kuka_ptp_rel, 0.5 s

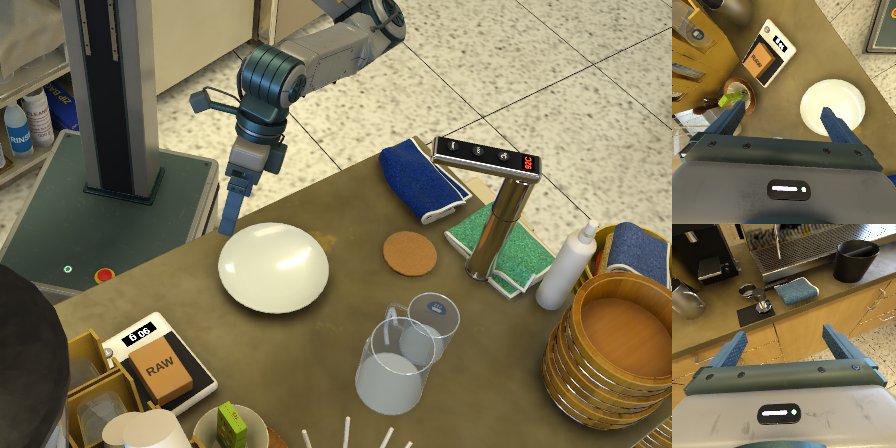R joints 14 13 92 42 -52 -31, 700 -251 168, 77 39 -50, 44 -90 -2, 110. L joints 7 49 118 -126 91 110, 513 411 252, 36 -13 -92, -93 2 -36, 110. Torso joints 856. Camera 1280 550 1214, -63 1 -78, -15 98 13

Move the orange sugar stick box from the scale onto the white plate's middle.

R: PTP_REL {A1 -0.03, A2 0.00, A3 0.06, A4 -0.01, A5 -0.01, A6 0.02}
L: PTP_REL {A1 4.00, A2 -9.10, A3 -13.79, A4 2.22, A5 -6.51, A6 5.48}
